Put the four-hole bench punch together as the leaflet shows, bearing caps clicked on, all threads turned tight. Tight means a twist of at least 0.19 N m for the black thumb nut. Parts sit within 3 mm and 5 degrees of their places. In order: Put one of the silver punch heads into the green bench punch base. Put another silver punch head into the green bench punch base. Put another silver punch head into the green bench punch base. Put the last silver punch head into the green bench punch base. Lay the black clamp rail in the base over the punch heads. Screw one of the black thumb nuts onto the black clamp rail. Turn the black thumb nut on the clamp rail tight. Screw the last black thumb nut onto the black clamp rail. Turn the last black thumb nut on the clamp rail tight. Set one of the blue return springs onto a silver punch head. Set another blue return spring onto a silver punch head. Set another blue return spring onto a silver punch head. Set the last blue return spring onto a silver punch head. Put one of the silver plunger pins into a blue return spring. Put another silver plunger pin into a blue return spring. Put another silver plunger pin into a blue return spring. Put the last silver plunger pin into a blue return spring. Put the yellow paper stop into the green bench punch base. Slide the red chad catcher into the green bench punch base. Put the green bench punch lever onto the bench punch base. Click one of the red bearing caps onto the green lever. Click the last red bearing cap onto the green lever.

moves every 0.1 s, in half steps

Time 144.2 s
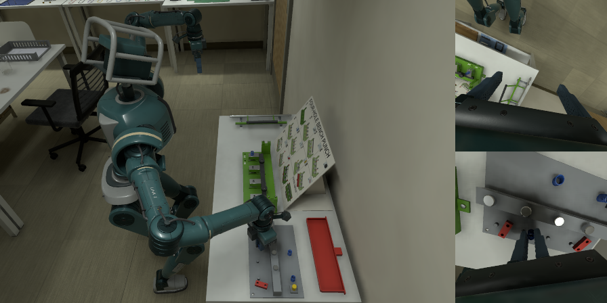C542 R516742396502600501547500412013e450671361 L457664578500600501482499598110e390624608

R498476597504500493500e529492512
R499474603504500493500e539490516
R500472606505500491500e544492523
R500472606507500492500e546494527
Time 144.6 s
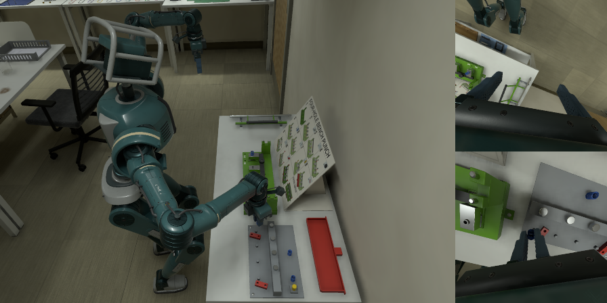C542 R516736418508600503548499412014e458669365 L457664579500600501482499598110e390624608

R498472605507500492500e549494530
R498474605504500493500e555492538
R498482608505500491500e560492547
R500488609505500491500
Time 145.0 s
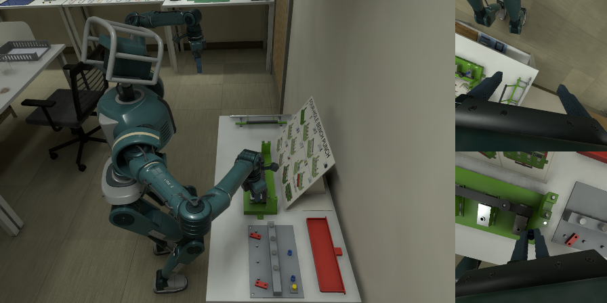C542 R515731442514599507547499412013e470667373 L457664578500600501482499598110e390624608

R498494608505500491500
R498496611505500491500
R498496608505500491500
R498496608505498491500
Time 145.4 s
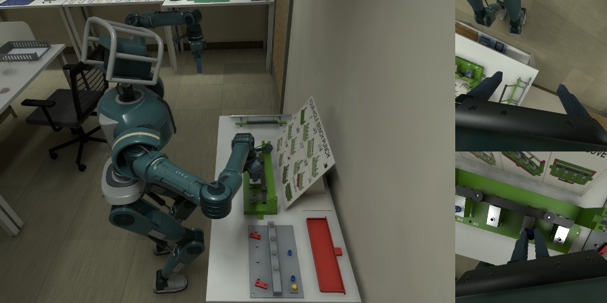C542 R515729466520598510547499412013e483668388 L457664578500600501482499598110e390624608

R499500598507498492500e545498577
R499502579505500494500
R499506552
R499510531503500497500
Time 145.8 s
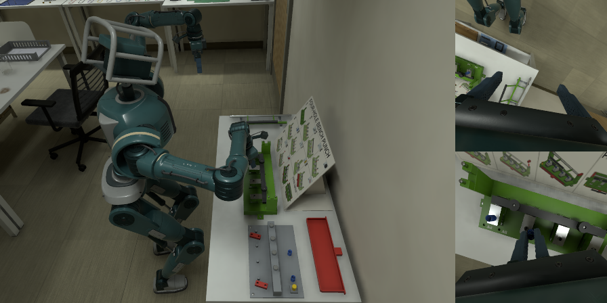C542 R514730483524596513548500412013e491668402 L457664579500600501482499598110e390624608

R501510514
R500508506
hold
R500504500
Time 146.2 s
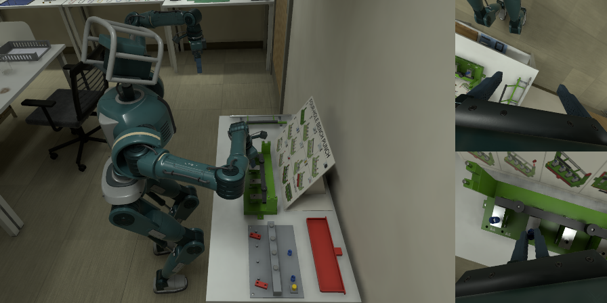C542 R514732485525596513547500412013e492669403 L457664579500600501482499598110e390624608

hold
hold
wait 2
R498504499498500499500
hold
